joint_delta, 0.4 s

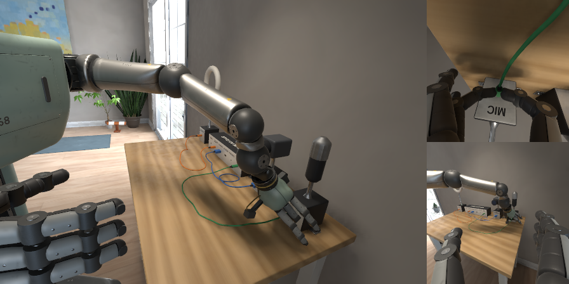R joints -15 37 47 140 -65 24 155, 420 -235 274, 57 82 -7, 83 -56 4, 126, tips 0 -75 145, 23 74 147, 0 74 147, -23 74 147. L joints 92 0 -112 51 -65 -19 84, 769 71 40, 53 21 -82, -50 86 -10, 5, tips 0 14 129, 23 -77 145, 0 -9 131, -23 -77 145. Torso joints 656. Base. Camera 581 -414 426, -6 93 -35, 99 9 6

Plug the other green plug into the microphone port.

R501501499499500499500500 L498498498485507505488495t500477480i500500500m500534466r500500500 B500500500
